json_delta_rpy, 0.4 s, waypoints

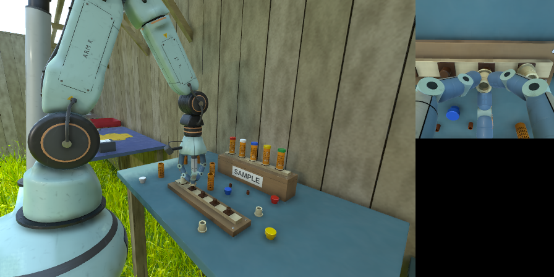R 298 -33 70, 0 0 -100, 49 87 0, 11, tips 0 -13 146, 10 6 145, -13 7 145. Base. Camera -57 -517 346, 64 74 -22, 76 -65 2

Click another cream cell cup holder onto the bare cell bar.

{"arm": {"position": {"x": -0.4, "y": 1.9, "z": -2.9}, "rotation": {"roll": -0.2, "pitch": 0.1, "yaw": 0.0}, "grip": 0.00, "thumb": {"thumb_x": 0.0, "thumb_y": 18.1, "thumb_z": -10.1}, "index": {"index_x": -20.1, "index_y": -13.0, "index_z": -14.1}, "middle": {"middle_x": 21.1, "middle_y": -13.0, "middle_z": -14.1}}}
